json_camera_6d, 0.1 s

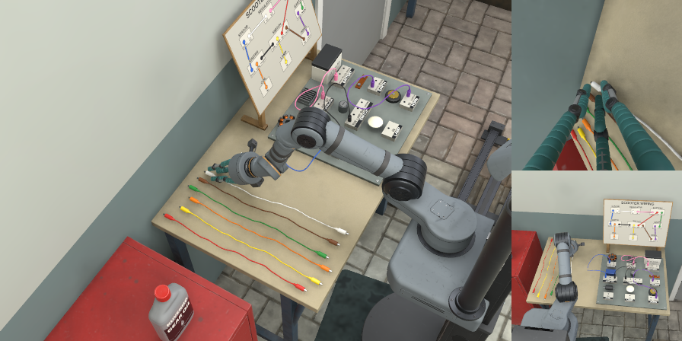R -134 8 2011, -62 8 78, 73 -29 62, 24. Base. Camera 1653, -6 -57 -82
{"arm": {"position": [-0.134, 0.008, 2.011], "rotation": [-0.279, -0.952, -0.122, 0.730, -0.293, 0.618], "gripper": 0.024}, "base": [0.000, 0.000, 0.000]}

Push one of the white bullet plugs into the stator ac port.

{"arm": {"position": [-0.136, 0.009, 2.015], "rotation": [-0.279, -0.952, -0.124, 0.728, -0.294, 0.619], "gripper": 0.024}, "base": [0.000, 0.000, 0.000]}
